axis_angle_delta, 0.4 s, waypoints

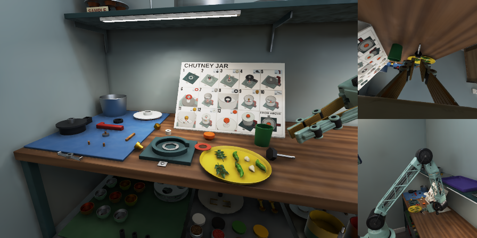R 408 -388 84, 68 51 -53, -60 80 -1, 20. Camera 416 180 266, 55 -78 -30, -81 -58 1

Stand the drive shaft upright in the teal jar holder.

position: 2.1 1.8 -5.6; rotation: 0.66 -0.72 0.21 4.4
